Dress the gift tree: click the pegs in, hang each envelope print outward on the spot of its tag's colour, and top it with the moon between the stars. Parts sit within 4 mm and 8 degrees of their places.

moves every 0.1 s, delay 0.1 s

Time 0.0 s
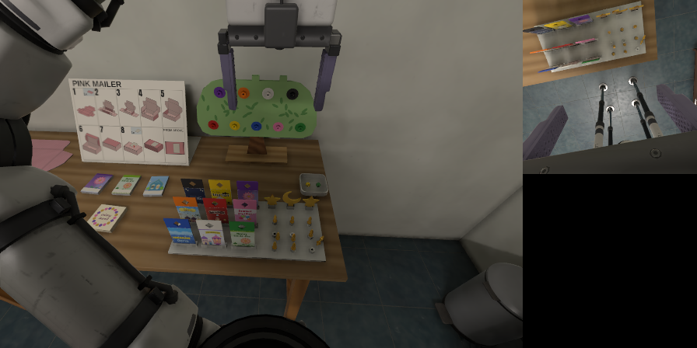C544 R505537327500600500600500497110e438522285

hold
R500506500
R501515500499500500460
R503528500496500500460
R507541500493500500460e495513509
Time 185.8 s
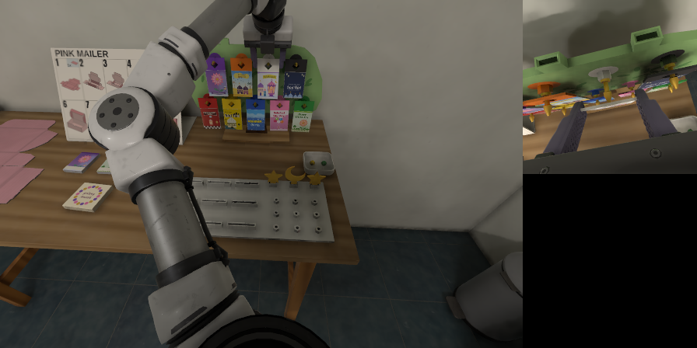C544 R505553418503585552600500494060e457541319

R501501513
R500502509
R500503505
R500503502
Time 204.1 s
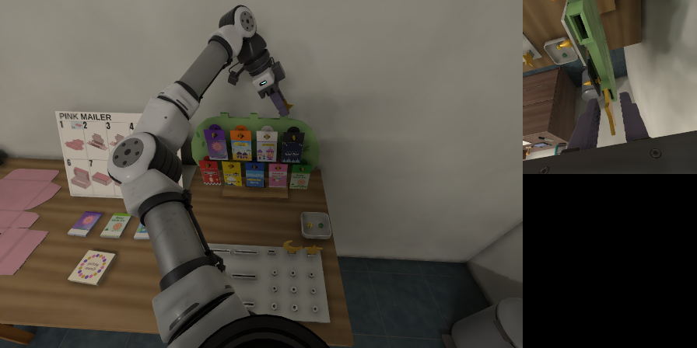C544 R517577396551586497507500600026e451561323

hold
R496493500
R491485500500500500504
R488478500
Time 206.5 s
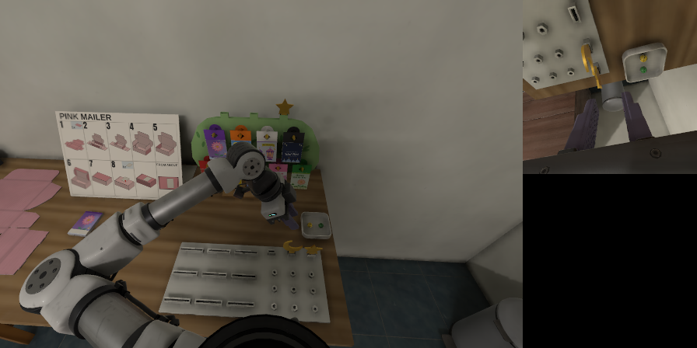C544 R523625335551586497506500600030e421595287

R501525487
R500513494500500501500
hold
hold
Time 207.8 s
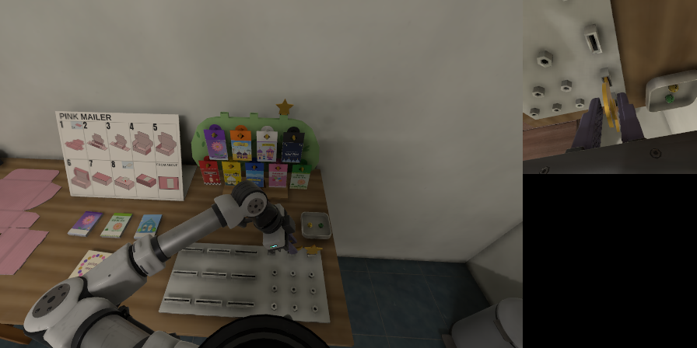C544 R523646330550586497506501600020e420605279

R500509500
hold
hold
R500499500500500500480
hold
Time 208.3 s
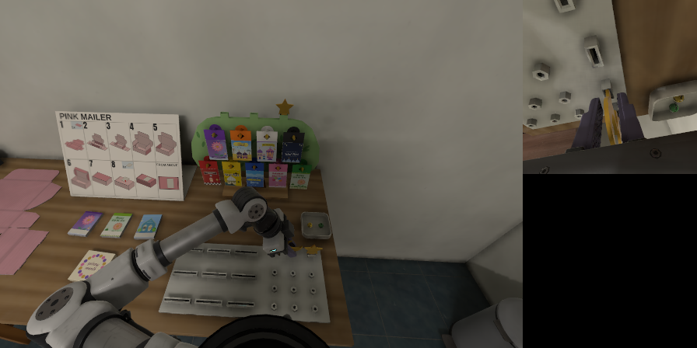C544 R523650330550586497506501600020e421607278

hold
hold
hold
hold
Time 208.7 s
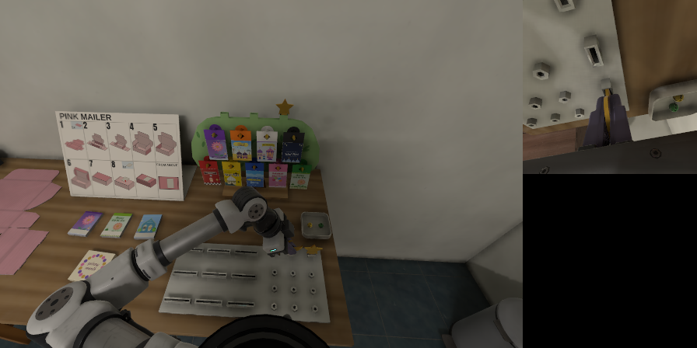C544 R523650330550586497506501600004e421607278

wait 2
R500492500
R500482501
R498472507
R496467515
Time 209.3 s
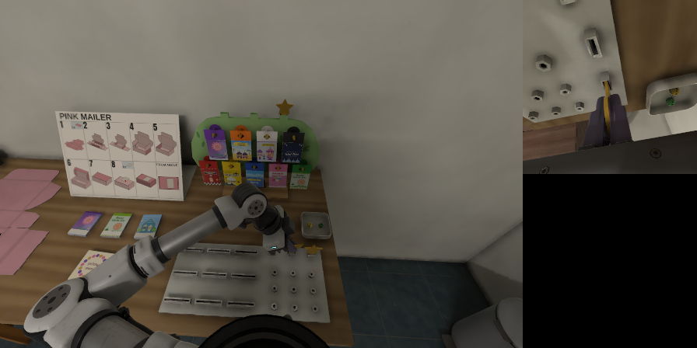C544 R523645330550586497506500600004e420606279

R491461523
R487456527
R483454529
R482454529
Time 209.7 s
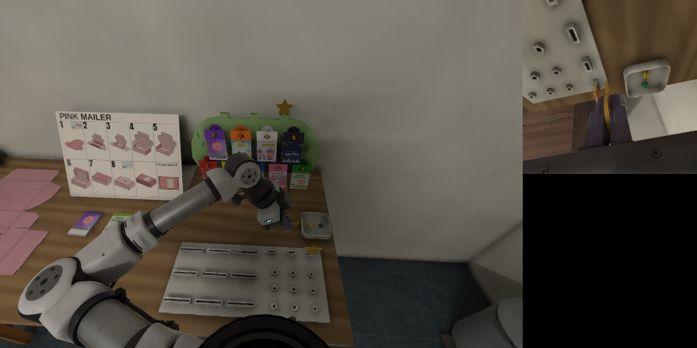C544 R519629339550587497506501600004e420597285

R481455529
R481455529
R481455529
R480456529
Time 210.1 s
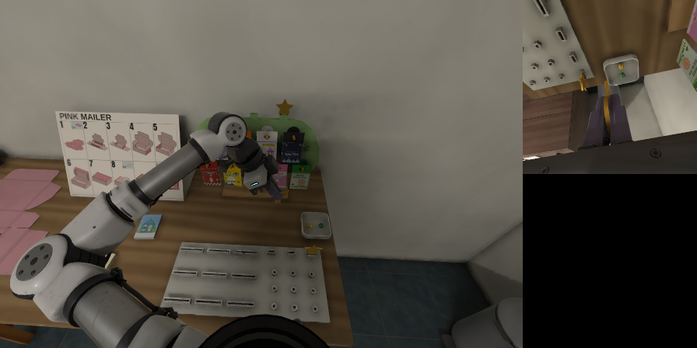C544 R511611351550587497506501600004e421587290

R479456530
R479457530
R480457531
R480458532
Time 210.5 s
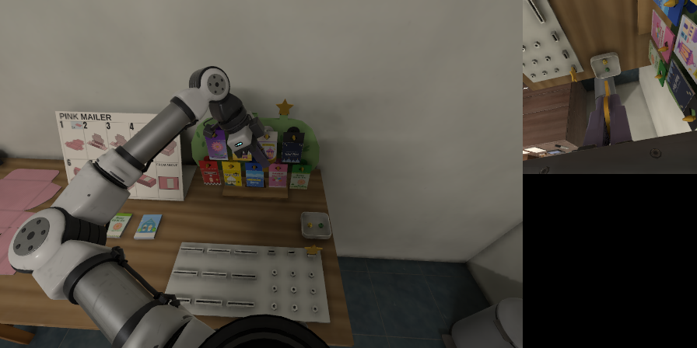C544 R503593363550586496506501600004e423577296

R480459534
R480461535501500500500
R482464537
R485469537500500500500
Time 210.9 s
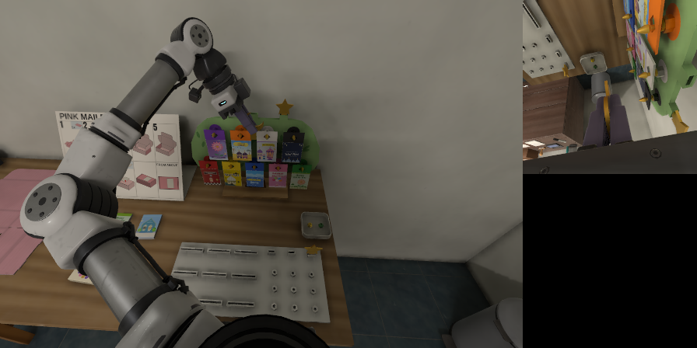C544 R495577377550586497506500600004e429566303

R490480532500500500500
R495490525
R498498514
hold
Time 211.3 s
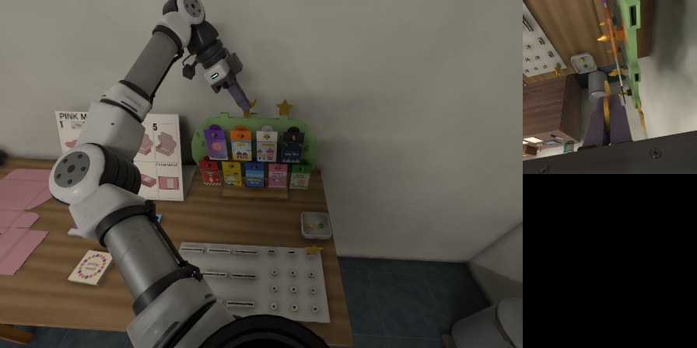C544 R491569389550586496506500600004e438559312

R500501501
R500500500
hold
R501500501
R502500503
R503500505
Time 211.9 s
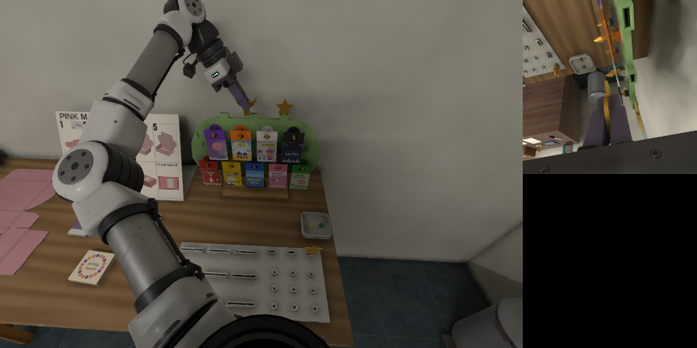C544 R492569389550586497506500600004e439558313

R502501506
R502501505
R503501505
R503500505
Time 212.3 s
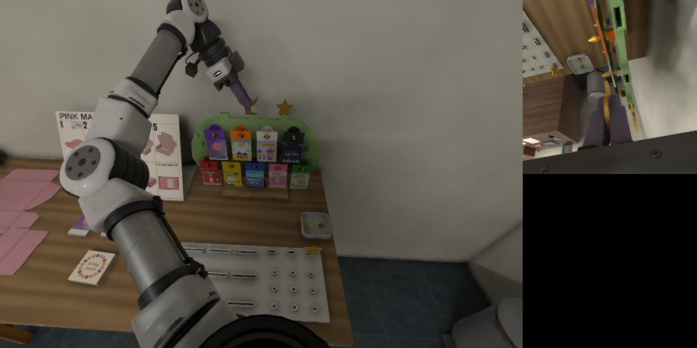C544 R493569391550586497506500600004e441558314

R503500506
R503500505
R503500505
R502501505
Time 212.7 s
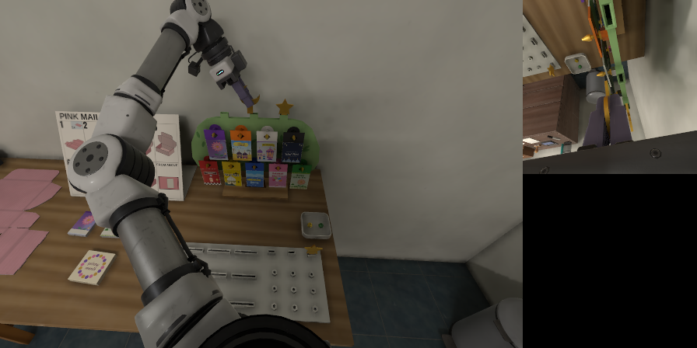C544 R494570393550586497506500600004e443557316

R502501505
R503501505
R503500505
R503501505
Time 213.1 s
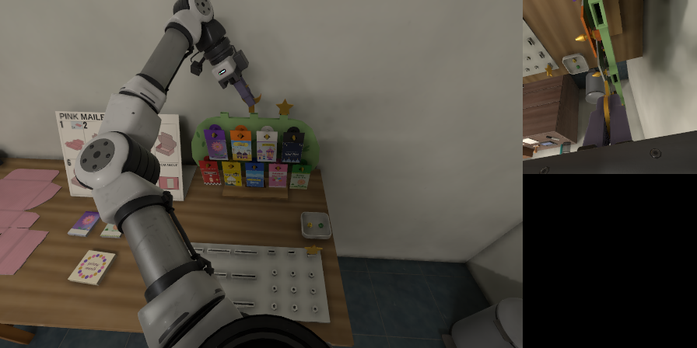C544 R495570395550586497506500600004e445557317

R502501505
R502502505
R502503504
R502504502
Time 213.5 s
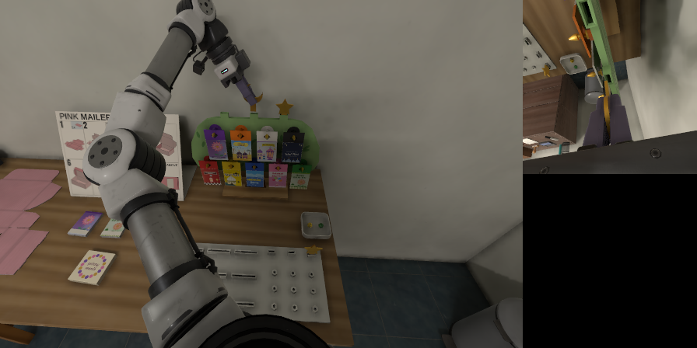C544 R496570397550586497506500600004e447557319

R501505501
R500506500
R500506500
R500506500
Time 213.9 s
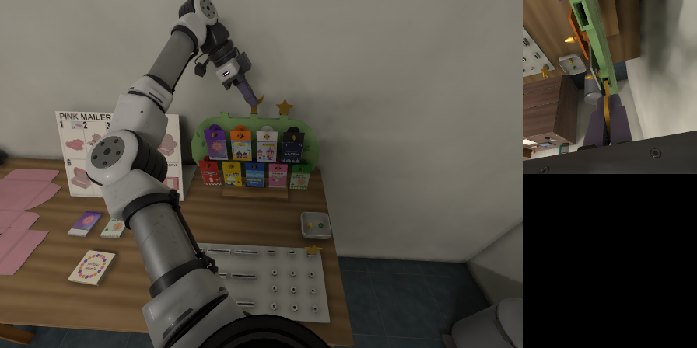C544 R496572398550586497506500600004e447558319

R500507500
R500508501
R500506500
R500504500
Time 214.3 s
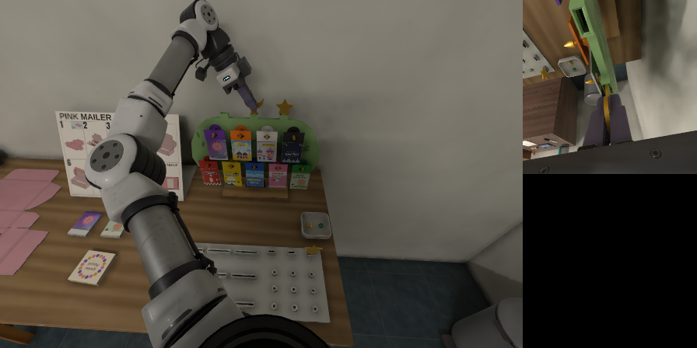C544 R496575398550586497506500600004e446559319

R500504500
R500503500
hold
hold
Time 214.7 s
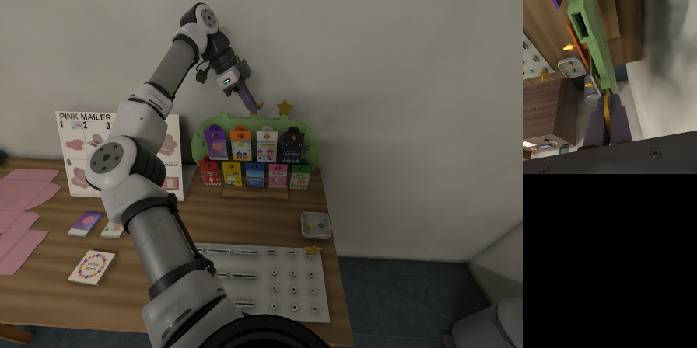C544 R496576398550586497506500600004e446560319

R500501500500500500522
hold
hold
hold
hold
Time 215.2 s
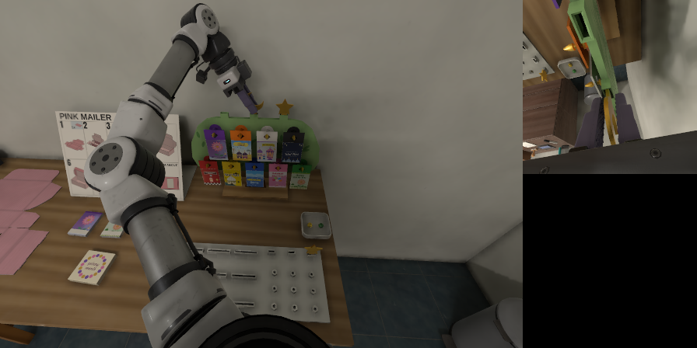C544 R496576398550586497506500600022e445560318

hold
hold
hold
R496493500
R491485501500500500504
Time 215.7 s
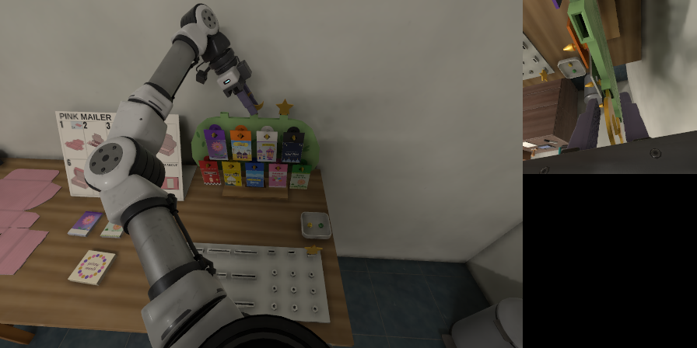C544 R496576398550586497506500600026e445561318

R487478501
R486475500
R483468496
R482463491
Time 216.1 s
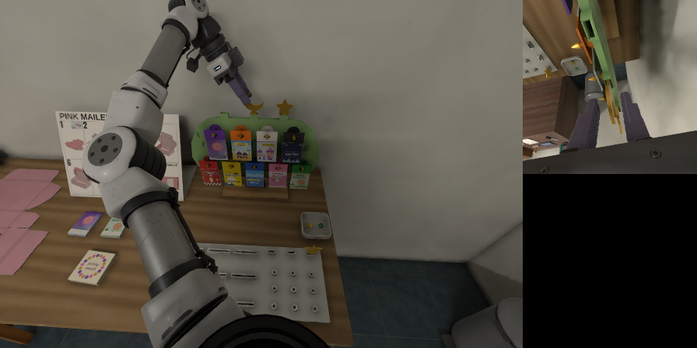C544 R491567398550586497506500600030e447556319

R490472480e489481485
R501490469e474491476
R514512461
R523525459
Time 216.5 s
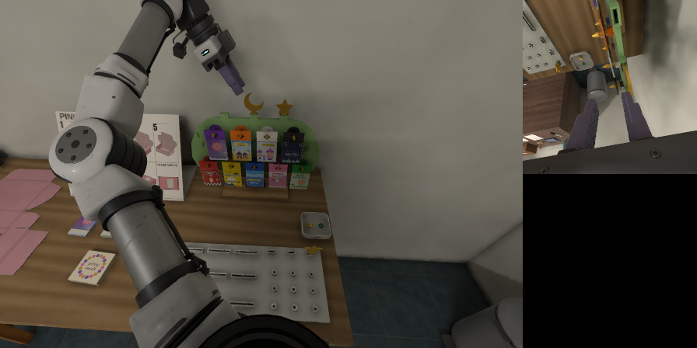C544 R488559389550587497506500600030e443549313

R528534461
R530536463
R530539465
R530540466
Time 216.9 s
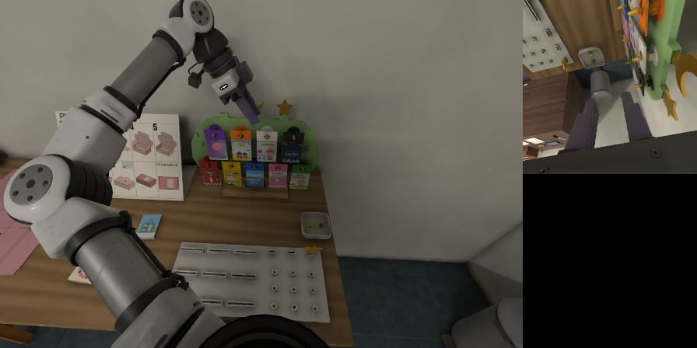C544 R499572374550587497506500600030e431557303

R529541467500500500500
R529542467
R530542468
R529542469
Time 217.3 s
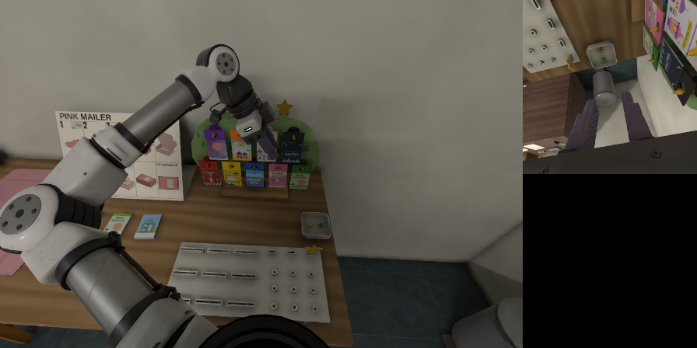C544 R511588361550587498506499600030e425566298

R529542470
R528543470
R528544470e498515498
R527544471
